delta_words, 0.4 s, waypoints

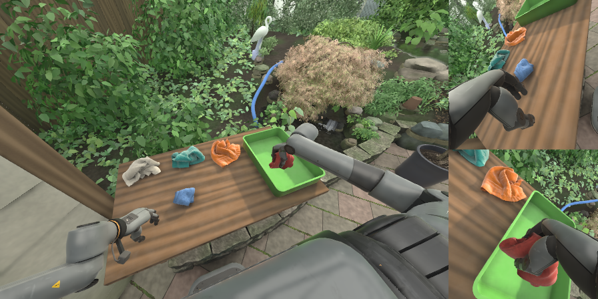R 270 590 455, 9 95 -29, -30 30 91, 19, tips 17 29 124, 25 64 125, 6 65 124, -14 59 121. L -288 620 163, -4 100 -8, -35 -9 -93, 44, tips 17 -16 123, 26 -77 125, 6 -77 125, -15 -77 121. Base. Camera 745, 0 73 68, 100 0 0

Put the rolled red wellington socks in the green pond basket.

R right 148 down 21 away 40 tipnear 1 ccw 1 tipright 1 close 2t500501500i500499500m500499499r500500500 L right 0 open 1t500500500i500501500m500500500r500500500 B500500500
